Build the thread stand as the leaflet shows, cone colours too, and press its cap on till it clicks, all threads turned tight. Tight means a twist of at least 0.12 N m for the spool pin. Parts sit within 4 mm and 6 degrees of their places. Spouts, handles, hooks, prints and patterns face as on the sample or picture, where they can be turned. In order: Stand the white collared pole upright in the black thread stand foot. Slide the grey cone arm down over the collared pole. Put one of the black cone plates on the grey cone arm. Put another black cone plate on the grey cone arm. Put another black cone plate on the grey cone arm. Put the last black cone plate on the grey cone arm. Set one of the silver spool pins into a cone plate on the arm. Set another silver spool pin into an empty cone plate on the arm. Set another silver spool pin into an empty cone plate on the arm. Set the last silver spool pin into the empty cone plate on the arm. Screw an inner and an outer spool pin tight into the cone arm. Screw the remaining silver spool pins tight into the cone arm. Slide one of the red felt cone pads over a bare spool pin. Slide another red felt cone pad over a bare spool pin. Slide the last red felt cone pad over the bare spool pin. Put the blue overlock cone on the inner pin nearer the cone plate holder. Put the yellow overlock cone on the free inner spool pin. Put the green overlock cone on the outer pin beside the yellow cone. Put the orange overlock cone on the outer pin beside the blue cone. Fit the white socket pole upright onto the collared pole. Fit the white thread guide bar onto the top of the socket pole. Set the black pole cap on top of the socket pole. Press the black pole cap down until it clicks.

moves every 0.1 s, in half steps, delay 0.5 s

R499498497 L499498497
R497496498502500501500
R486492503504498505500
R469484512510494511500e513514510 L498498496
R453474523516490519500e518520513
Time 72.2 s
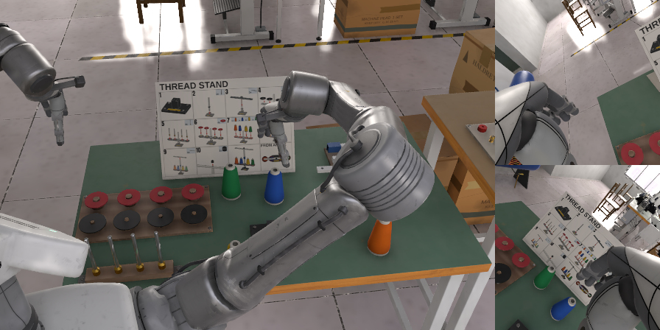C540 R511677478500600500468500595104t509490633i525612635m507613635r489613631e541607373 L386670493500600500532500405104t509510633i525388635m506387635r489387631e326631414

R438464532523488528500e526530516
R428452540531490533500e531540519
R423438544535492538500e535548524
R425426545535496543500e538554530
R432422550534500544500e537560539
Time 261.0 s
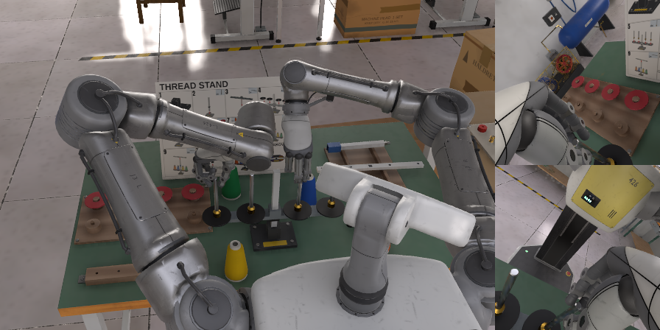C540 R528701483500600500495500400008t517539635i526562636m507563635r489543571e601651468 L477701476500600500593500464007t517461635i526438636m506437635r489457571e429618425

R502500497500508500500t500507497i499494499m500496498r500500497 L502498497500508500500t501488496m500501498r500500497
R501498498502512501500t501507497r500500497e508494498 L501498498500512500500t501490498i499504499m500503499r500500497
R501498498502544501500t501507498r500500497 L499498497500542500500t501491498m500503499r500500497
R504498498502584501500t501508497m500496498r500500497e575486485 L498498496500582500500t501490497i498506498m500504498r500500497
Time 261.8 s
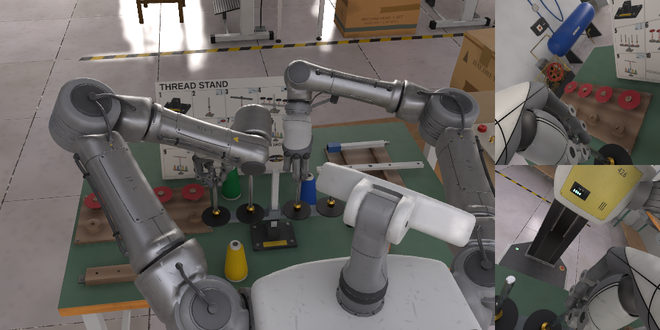C540 R528701483501600501480501402000t517543634i526559636m507560635r489543568e606650467 L477701477500600500587500451000t517456634i526442636m506440635r489457568e425619423

R502498497502600504500t501510497e545422450 L498498496501600498500t501490497
R502498497502588504500t501510497r500501498 L498498499501588498500t501490497r500499498
R500498496502582504500t501510496m499494497e493406454 L500498500499582497500t501490496e490494475
R500498496502574501500 L501498503499574497500t501491496r500498499
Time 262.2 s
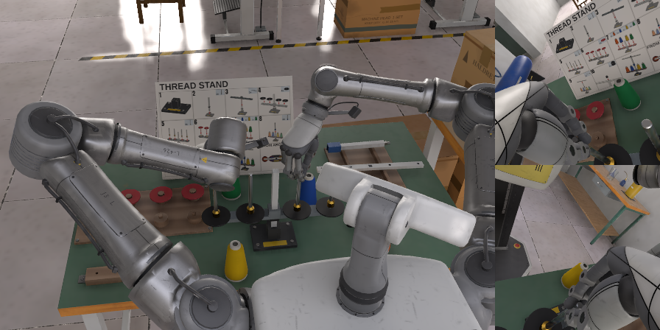C540 R529702483502600501417502444000t517544634i526558635m507560635r489544564e626642459 L476701476499600499529499404000t518455634i526442636m506440635r489456564e406627407

R500498493502568501500t501510496r500502499e496476488 L501498503501570498500
R499498494502566501500t501510497m500493497e513534513 L502498501500566500500e501514517
R499498497501576503500 L503498502500574500500e495548535
R498496499501588503500 L503498499500588500500e497572555
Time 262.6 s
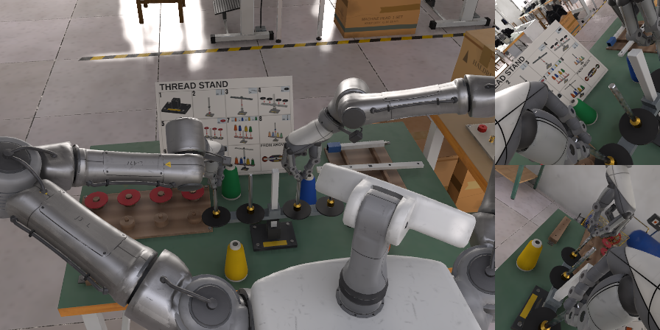C540 R529702483501600500401501511000t517544634i526556634m507561636r489545561e632623449 L475701476499600499459499409000t518455634i526442636m506442635r489455561e399629396

R495496497502598501500 L501498498500600500500
R495496497503606499500 L501500498498606499500
R497498498503608499500 L504498498497610501500
R498498499503610499500 L506498499497612501500e561536596
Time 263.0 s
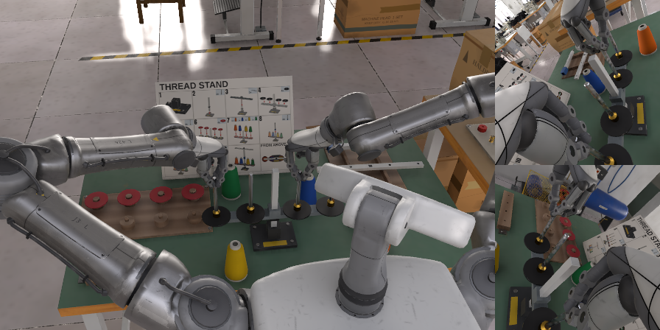C540 R529702482501600500420501560000t518544634i525554634m506561636r489547560e632624449 L475701476499600500419499442000t518454633i526442636m506444634r489453560e398633399

R499498497501612498500 L504498500499614502500
R499496497502612497500e377478502 L504498500499612502500e578516586
R498496496502590497500 L506500499498590503500
R500496496501546498500 L504498498500548504500e541500537
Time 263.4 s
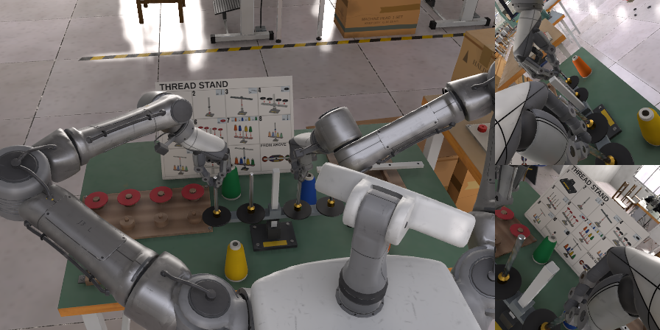C540 R528702482500600499481501598000t518544634i525553633m507562636r489547560e616620453 L475701477500600501401500511000t518454633i526441636m506446633r489453560e403644414

R502496497499514497500 L502498497500516504500t500494498
Rt500506497 Lt500495498m500499500
Rt500505498i500501501m500493497 Lt499498500i498505498m500497501
Rt500505498 Lt500498500
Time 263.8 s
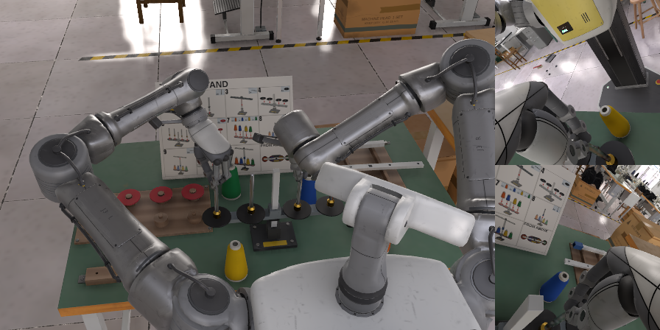C540 R528702482499600501558500582000t518546634i525553633m507562637r489547560e594616454 L475701477502600500440501580000t518452632i526441636m506446633r489453560e416648430

Rt500505498 Lt499500500i499505498
Rt500506498r500499501 Lt500498499m501498501r500501501
R502496497499514502500t500506498 Lt500496499i498506498m501499501
R502494497499530502500t500506498 Lt500495498i498506498r499500500
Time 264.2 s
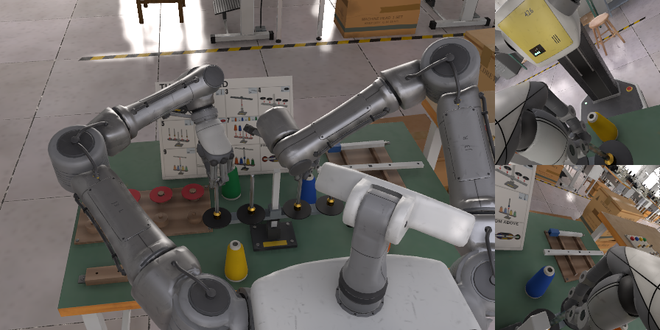C540 R528702482501600500568499574000t518546633i525554634m507562636r489547560e591616454 L476701477500600500451500587000t518451632i526441636m506446633r489453560e418648431

R501496498500534500500t500506498 L501498498t500494498i498507498m500501500
R501496498500532500500t500506498 Lt500494498
R501496498500520500500t500506498 Lt500497499m500499500
Rt500506498 Lt500498499i498505498
R504496498t500506499 Lt500498499
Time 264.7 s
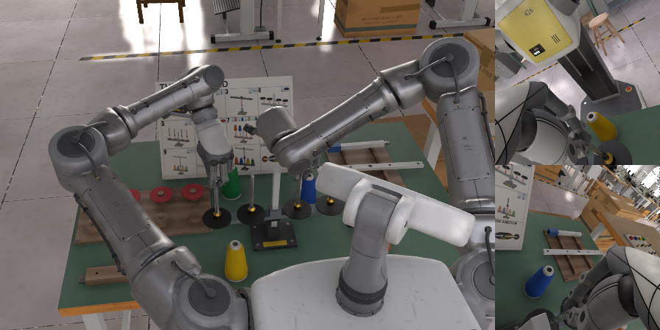C540 R528701482500600500573500569000t518545634i525554634m507562637r489546561e589616454 L476701477500600500451500587000t518451633i526441636m506445633r489454561e418648431

Lt500498499r501500500
Lt500498499
Lt500498499
Rt500503498m500496498 Lt499499500i499504499m501498501r500501501
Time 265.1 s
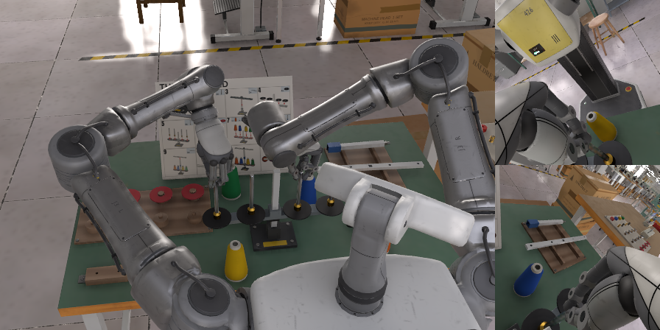C540 R527701482500600500584500554000t518545633i525554634m507563637r489546561e586616454 L475701477500600500451500587000t519450632i527442636m506445633r488453561e418648431

R501498498502498501500t500500499m500499500 Lt498506501i499499500m501493502r500502504
R501498498502496501500t500499500i500501500m500501500 Lt497514502i500491500m501488502r500501506
R504498498 L502498497500496500500t497517501i500488500m500486502r500501506
R504492498t500499500i500502500m500501499 L504498498500494500500t498512501i500491499m500487502r500501506
R504478498500502500500t500499500 Li499493499m500490502r500501505
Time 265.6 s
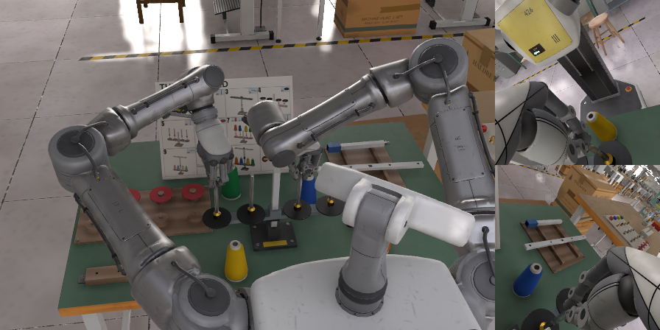C540 R528701482500600500584500554000t518545634i525555635m507563637r489546561e586616454 L475701477500600500451500587000t518451632i526442636m506445633r489454561e418648431

R506462499t499496500i500505500m500504499 L507492497r500501503
R507452500498498499500t499492500i501511500m500506499r500498504 L508478495500502500500i498494501m501496501
R516452505498484496500t498490500i500513500m500507499r500498507e519480488 L508464495500504500500i498494501
R527460514494464494500i500508500m500503499r500498507e540488492 L507460497i498496501m501500500
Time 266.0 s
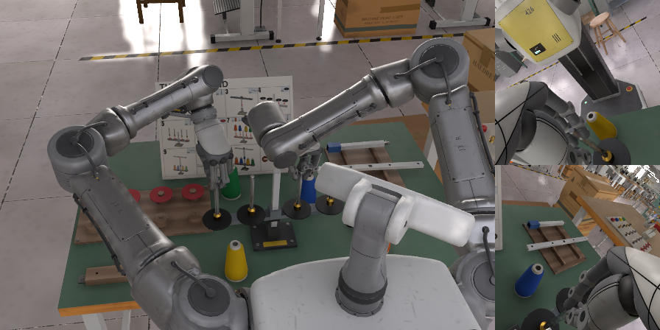C540 R527701482500600500583500556001t517543634i526556635m507565637r489546561e587616454 L475701477500600500449500586017t516467634i527433635m506433634r489456568e417648431

R535472524493450493500i499503501m500499500r500499506e559500499 L508460495503494502500i500502501m500503500
R536482525493446493500e567508502 L515456491506478506500i501504500m500504499
R536488522493446493500t500499500m500498500e567510502 L524454484508462510500
R536490518494444491500e567512499 L528462482512452512500
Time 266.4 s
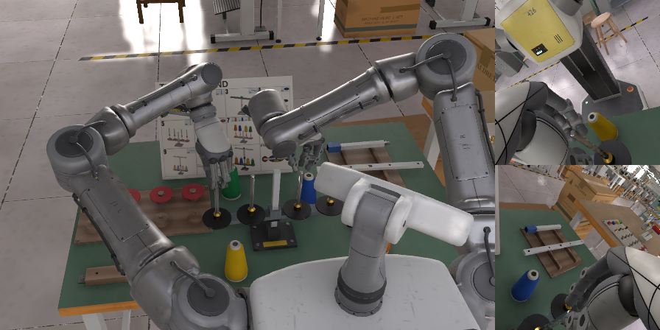C540 R529692483501600499581499559017t516536634i526567635m507571636r489544565e590611451 L475698477500600500450500587026t515468634i525427635m507426636r489457571e418646431

R534494517495444492500 L529472483510448514500
R533496516495446492500 L530480486509446512500e492466474
R531496514495446492500r500500501 L529486487507446511500e494466475
R530498512495444492500 L525488490507446511500e496468479
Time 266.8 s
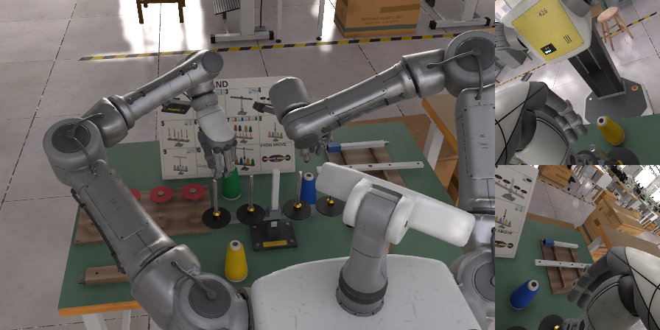C540 R536688488508600495552500585022t516532634i525570636m507570636r489543571e603611450 L478689476495600503437495578023t515469634i525430635m507430635r489457571e417640427

R528498508494444491500 L523488493507446511500e500470481
R527498505495446490500 L522490495507446511500e503472483
R526498504496446491500 L518492497505446510500e506474487
R522500502496446491500 L516494501504446509500e507472488
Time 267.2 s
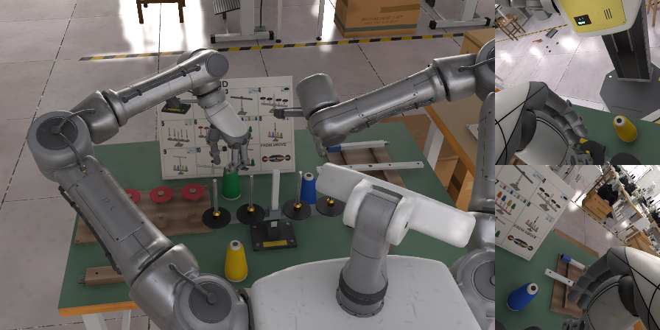C540 R543687492517599496513502599022t515532634i525570636m507570635r489543571e618614449 L484684473483598505413483547022t515468634i526430635m507430635r489457571e415632421

R522500499495446490500 L515494502505446508500
R521500496495446490500 L511496505506446509500
R517500492495446490500 L507496507505446508500
R515500488494446487500 L506498509505444508500
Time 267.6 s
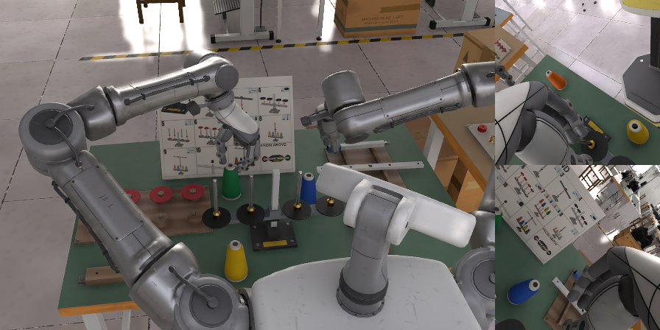C540 R549686494525597501472506596022t515532634i525570636m507570635r489543572e630618446 L488682472473596500404473508022t515468634i526430635m507430635r489457571e415625417

R514498485494446487500e519502488 L504498512506444506500e518474497
R512498484496446488500e517500487 L503498511506446506500
R510500480497446486500 L503498511506446506500
R508500479497446486500 L502500513506444506500
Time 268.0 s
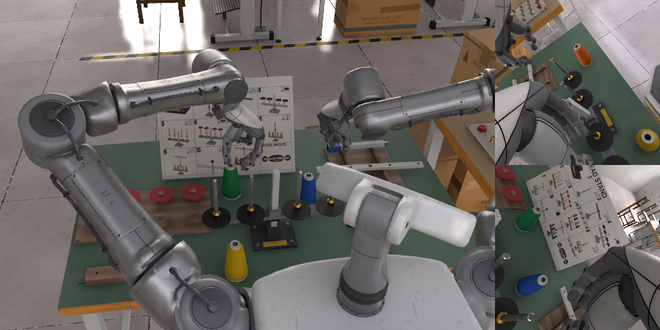C540 R554687494531595509437513576022t515532634i525570636m507570635r489543572e639621443 L490682473468594491411467469022t515468634i526430635m507430635r489457571e417619415

R505500480498446487500 L499502513505444503500
R505500477498446487500 L498502511505446503500
R503500476498444487500 L501500510506446501500e526478504
R505500477497444489500 L501500510508444503500
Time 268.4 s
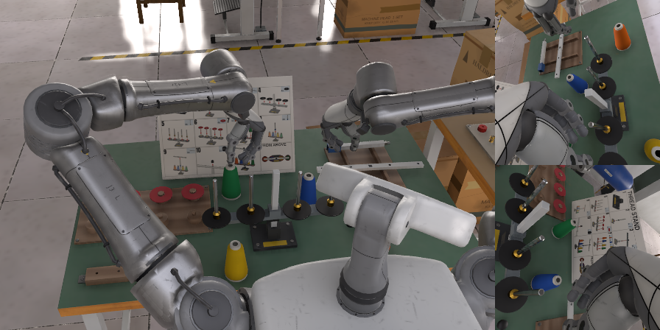C540 R557687491535592520414523545022t515532634i525570636m507570635r489543572e643621440 L491682476470593481433465434022t515468634i526430635m507430635r489457571e421614414

R502498478498446492500 L502500508508444503500
R501498479498446492500e501506503 L501500506509446501500
R500498481497444493500e498506503 L502502504509446501500
R496498483493444496500e496512510 L503500502511446502500
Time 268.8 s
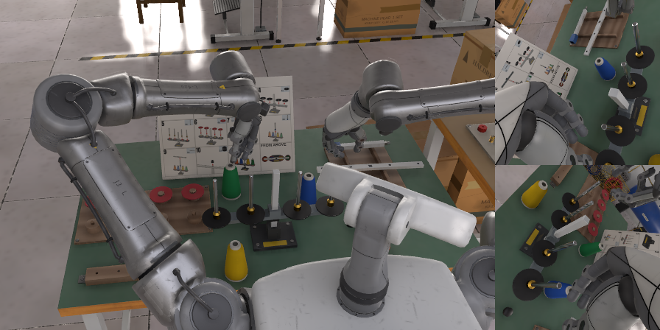C540 R557687487532589533406532506022t515532634i525570636m507570635r489543572e646622439 L491682479478594473466467412022t515468634i526430635m507430635r489457571e425609414

R496496488489446498500e492516516 L506500499512444500500
R497496493487446499500e485518524 L507500497512446500500
R495496497484446499500 L508502495513446501500
R494498501480448497500 L510502492515446502500
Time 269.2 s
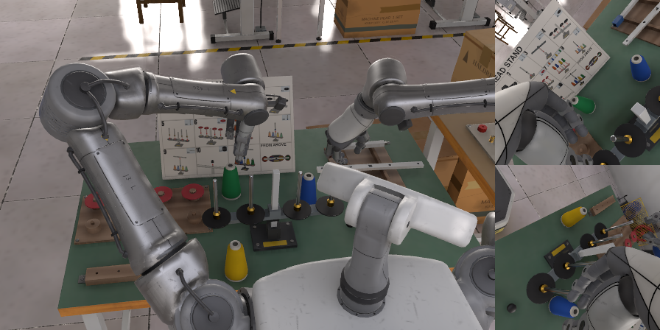C540 R557687483521588543413537467022t515532634i525570636m507570635r489543572e647624439 L492683481488595471505472404022t515468634i526430635m507430635r489457571e431606415

R492498505479448496500 L511504490515446502500e550480510
R491498511474450496500 L512506491514446504500e559478511
R490500513474452493500 L514508490513448506500
R489504514473454490500 L514508490515448507500
